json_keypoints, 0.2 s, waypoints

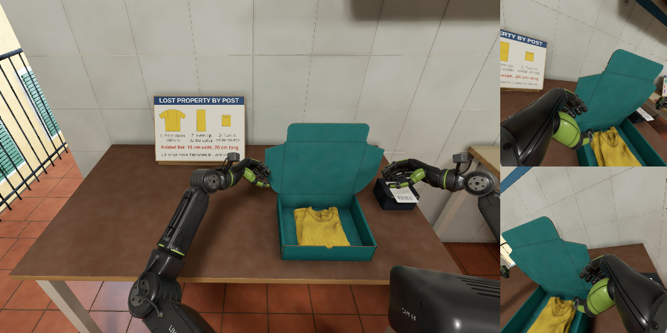R 620 -204 1018, 8 84 -54, 99 -3 11, 39, tips 15 20 124, 21 74 125, 4 74 125, -12 74 122, -28 77 110. L 621 184 1019, 6 -83 -55, -99 1 -11, 37, tips 15 -23 124, 21 -73 125, 4 -75 125, -12 -74 122, -28 -76 109. Base. Camera -57 230 1572, 80 1 -60, 0 -100 -1
{"right": {"points": [610.4, -304.6, 1082.8, 591.4, -203.5, 1014.3, 649.6, -205.1, 1020.9], "thumb": [15.1, 20.3, 124.1], "index": [21.2, 73.9, 125.3], "middle": [4.1, 73.8, 125.4], "ring": [-12.5, 74.2, 121.7], "little": [-28.0, 76.6, 109.6]}, "left": {"points": [614.4, 283.7, 1085.4, 593.1, 183.9, 1016.2, 649.2, 183.7, 1022.3], "thumb": [15.0, -22.7, 123.9], "index": [21.0, -73.2, 125.0], "middle": [3.9, -75.2, 125.1], "ring": [-12.4, -74.3, 121.8], "little": [-27.8, -76.1, 109.5]}, "base": [0.0, 0.0, 0.000]}

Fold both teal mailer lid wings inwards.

{"right": {"points": [628.3, -337.4, 1083.5, 609.7, -230.6, 1025.6, 662.5, -232.7, 1029.0], "thumb": [15.1, 22.3, 124.1], "index": [21.2, 72.4, 125.3], "middle": [4.1, 72.7, 125.4], "little": [-28.0, 77.0, 109.6]}, "left": {"points": [631.9, 314.6, 1085.8, 610.2, 208.9, 1027.2, 662.4, 209.2, 1030.5], "thumb": [15.0, -24.1, 123.9], "index": [21.0, -71.9, 125.0], "middle": [3.9, -72.8, 125.2], "little": [-27.8, -76.4, 109.5]}, "base": [0.2, -0.8, 0.000]}
